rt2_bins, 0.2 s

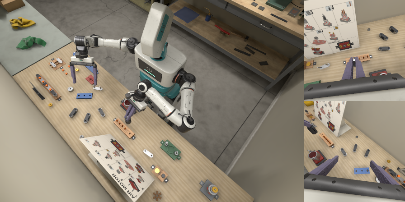R 480 -272 222, 47 34 -82, 58 -81 0, 128. L 464 96 178, 54 -8 -84, -14 -99 0, 9. Base. Camera 700 456 1151, -38 -29 -88, -65 76 3

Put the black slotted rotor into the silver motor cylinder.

0 128 128 128 128 128 128 0 104 102 133 128 128 114 255 128 128 128
